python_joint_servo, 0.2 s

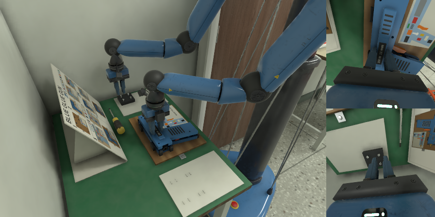R joints 15 20 76 0 -96 69, 545 -337 862, 0 0 -100, 99 11 0, 18. L joints -32 17 78 0 -95 129, 469 -31 847, 0 0 -100, -99 -11 0, 25. Torso joints 753. Base. Camera 661 542 1432, -28 -73 -62, -93 37 -1
right.servo_j([0.256, 0.353, 1.320, 0.000, -1.671, 1.210])
right.gripper.move(0.018)
left.servo_j([-0.567, 0.294, 1.359, -0.004, -1.651, 2.244])
left.gripper.move(0.025)
torso.move(0.753)
base.move(0.000, 0.000, 0.000)

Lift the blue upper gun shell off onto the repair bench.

right.servo_j([0.256, 0.353, 1.321, 0.000, -1.671, 1.210])
left.servo_j([-0.567, 0.293, 1.380, -0.004, -1.671, 2.244])
left.gripper.move(0.011)
